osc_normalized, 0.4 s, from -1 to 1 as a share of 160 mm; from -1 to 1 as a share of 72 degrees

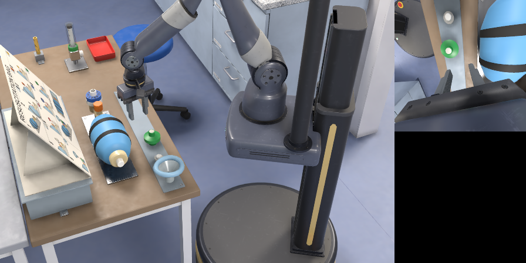R 464 116 115, -1 0 -100, 72 69 0, 42. Base. Camera 36 1440 1214, 13 -75 -65, -99 -17 -1

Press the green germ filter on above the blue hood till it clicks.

[-0.251, 0.099, -0.173, 0.002, -0.004, 0.205, 0.24, 0.000, 0.000, 0.000]
